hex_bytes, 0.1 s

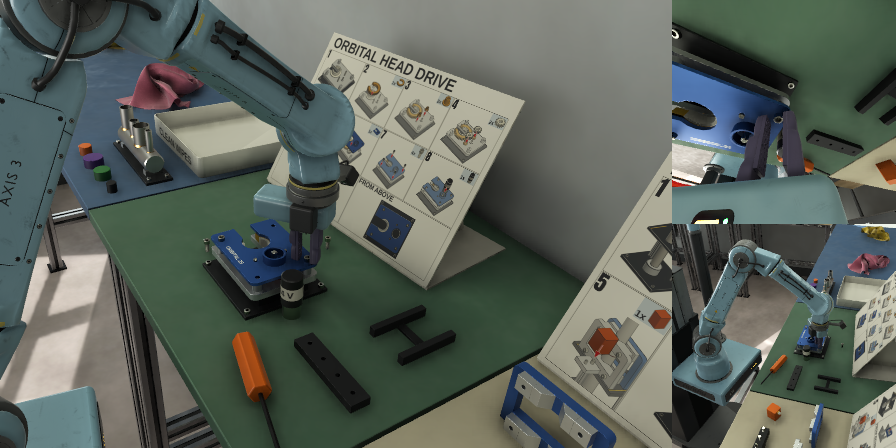R -9 473 696, 1 100 0, 95 -1 -32, 16. Base. Camera 542, 3 52 85, 100 -5 0

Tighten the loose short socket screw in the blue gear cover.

800800800800800800AC5800800800
